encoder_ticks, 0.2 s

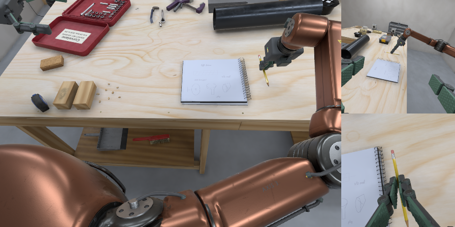R joints 43 77 -22 62 -96 74 -15, 674 -604 100, 45 4 -89, 7 -100 -1, 5. L joints 64 58 -18 102 128 -63 145, 600 70 395, 5 -97 -23, -100 -3 -7, 138. Torso joints 383. Camera 56 -331 689, 55 12 -83, 7 -99 -10
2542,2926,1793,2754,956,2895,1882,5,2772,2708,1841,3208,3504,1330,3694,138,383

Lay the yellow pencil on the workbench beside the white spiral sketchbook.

2514,2918,1794,2675,958,2851,1840,0,2773,2707,1841,3208,3504,1329,3695,138,383
